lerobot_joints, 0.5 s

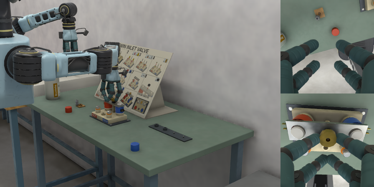R joints 87 -6 -89 55 -90 93 -41, 498 63 869, -8 -3 -100, 21 -98 1, 18, tips 18 -16 131, 19 18 131, -19 6 130, -19 -6 130. L joints 114 69 -90 115 -73 106 -52, 402 284 1033, 0 0 -100, -17 -99 0, 24, tips 19 20 131, 19 -20 131, -19 -19 131, -19 19 131. Torso joints 623. Base. Camera -226 -1439 1354, 49 83 -27, 86 -51 -1
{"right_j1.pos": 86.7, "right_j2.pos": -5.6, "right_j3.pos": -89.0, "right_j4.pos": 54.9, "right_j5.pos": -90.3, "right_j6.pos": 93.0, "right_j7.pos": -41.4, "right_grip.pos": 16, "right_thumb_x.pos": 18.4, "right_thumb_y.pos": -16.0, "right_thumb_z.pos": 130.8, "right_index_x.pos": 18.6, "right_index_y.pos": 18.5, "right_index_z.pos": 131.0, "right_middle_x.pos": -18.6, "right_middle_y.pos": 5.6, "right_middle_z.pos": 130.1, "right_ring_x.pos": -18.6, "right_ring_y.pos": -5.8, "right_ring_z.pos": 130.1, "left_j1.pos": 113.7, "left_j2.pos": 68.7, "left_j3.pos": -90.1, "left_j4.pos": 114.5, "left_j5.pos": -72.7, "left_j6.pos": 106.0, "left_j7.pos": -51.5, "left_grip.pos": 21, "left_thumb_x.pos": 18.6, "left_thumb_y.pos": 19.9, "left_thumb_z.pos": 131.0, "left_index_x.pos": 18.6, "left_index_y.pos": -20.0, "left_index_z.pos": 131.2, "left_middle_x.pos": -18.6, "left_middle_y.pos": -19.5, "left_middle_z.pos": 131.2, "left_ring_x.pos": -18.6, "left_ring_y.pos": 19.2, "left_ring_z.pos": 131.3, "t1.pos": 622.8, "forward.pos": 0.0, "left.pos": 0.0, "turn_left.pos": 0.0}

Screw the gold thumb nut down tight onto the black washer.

{"right_j1.pos": 85.8, "right_j2.pos": -5.4, "right_j3.pos": -87.6, "right_j4.pos": 54.3, "right_j5.pos": -90.3, "right_j6.pos": 88.1, "right_j7.pos": 29.4, "right_grip.pos": 3, "right_thumb_x.pos": 18.5, "right_thumb_y.pos": -7.8, "right_thumb_z.pos": 127.3, "right_index_x.pos": 18.6, "right_index_y.pos": 3.9, "right_index_z.pos": 126.3, "right_middle_x.pos": -18.6, "right_middle_y.pos": -4.9, "right_middle_z.pos": 124.6, "right_ring_x.pos": -18.6, "right_ring_y.pos": 4.3, "right_ring_z.pos": 124.4, "left_j1.pos": 113.8, "left_j2.pos": 68.7, "left_j3.pos": -90.1, "left_j4.pos": 114.5, "left_j5.pos": -72.7, "left_j6.pos": 106.0, "left_j7.pos": -51.5, "left_grip.pos": 21, "left_thumb_x.pos": 18.6, "left_thumb_y.pos": 20.0, "left_thumb_z.pos": 131.8, "left_index_x.pos": 18.6, "left_index_y.pos": -20.0, "left_index_z.pos": 131.2, "left_middle_x.pos": -18.6, "left_middle_y.pos": -19.1, "left_middle_z.pos": 131.4, "left_ring_x.pos": -18.6, "left_ring_y.pos": 19.5, "left_ring_z.pos": 131.3, "t1.pos": 622.7, "forward.pos": 0.1, "left.pos": 0.0, "turn_left.pos": 0.0}
